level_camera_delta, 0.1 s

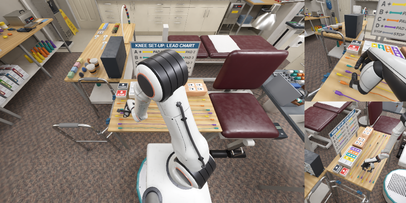R -222 776 449, -51 86 0, 0 0 100, 5, tips 25 49 154, 26 87 157, 9 62 106, -15 57 94, -30 56 85. Base. Head 0 54. Camera 864, 0 81 58, 100 0 0

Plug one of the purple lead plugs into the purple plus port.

R488532524500500495501t500499500i500500500m500500500r500500500l500500500 B500500500
